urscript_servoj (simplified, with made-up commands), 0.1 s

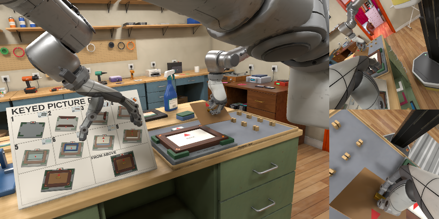R joints 74 61 -84 125 79 -73 -84, 568 -206 980, 61 -12 -79, -76 22 -62, 6, tips 17 40 134, 26 62 135, 7 63 135, -11 47 60. L joints 72 100 -79 124 133 -57 -69, 447 365 1068, 0 0 -100, 5 100 0, 104, tips 7 24 126, 25 -126 126, 7 -127 126, -12 -127 123. Torso joints 795. Base. Camera -61 605 1266, 74 -61 -26, -65 -76 -7
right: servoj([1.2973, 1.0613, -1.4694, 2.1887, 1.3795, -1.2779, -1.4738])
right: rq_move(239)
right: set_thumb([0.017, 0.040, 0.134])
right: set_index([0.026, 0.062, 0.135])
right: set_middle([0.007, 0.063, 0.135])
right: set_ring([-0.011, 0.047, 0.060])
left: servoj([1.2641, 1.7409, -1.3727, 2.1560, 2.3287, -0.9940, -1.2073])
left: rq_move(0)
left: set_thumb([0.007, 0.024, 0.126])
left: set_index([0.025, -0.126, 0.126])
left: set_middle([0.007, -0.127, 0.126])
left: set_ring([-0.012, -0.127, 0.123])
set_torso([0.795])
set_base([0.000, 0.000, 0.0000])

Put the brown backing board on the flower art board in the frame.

right: servoj([1.3446, 0.9584, -1.4420, 2.0691, 1.6064, -1.2969, -1.5318])
right: rq_move(255)
right: set_thumb([0.019, 0.063, 0.124])
right: set_index([0.023, 0.050, 0.130])
right: set_middle([0.006, 0.052, 0.130])
left: servoj([1.2648, 1.7423, -1.3719, 2.1552, 2.3316, -0.9955, -1.2089])
left: rq_move(1)
left: set_thumb([0.007, 0.025, 0.126])
left: set_ring([-0.011, -0.128, 0.122])
set_torso([0.794])
set_base([0.000, 0.000, -0.0004])
